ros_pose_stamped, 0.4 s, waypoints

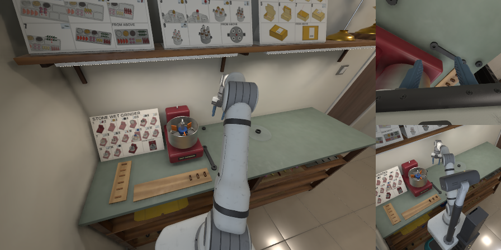R 617 -250 249, -11 15 -98, -79 -62 -1, 56. Base. Camera 6 127 731, 75 -21 -63, -27 -96 0
pose: {position: {x: 0.6165, y: -0.2498, z: 0.2491}, orientation: {x: -0.896, y: 0.434, z: 0.082, w: 0.044}}
gripper: {position: 0.0556}
base: {forward: 0.0000, left: 0.0000, turn_left: 0.000}

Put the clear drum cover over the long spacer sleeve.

pose: {position: {x: 0.6156, y: -0.3890, z: 0.2025}, orientation: {x: -0.899, y: 0.436, z: -0.039, w: -0.018}}
base: {forward: 0.0001, left: 0.0000, turn_left: 0.000}
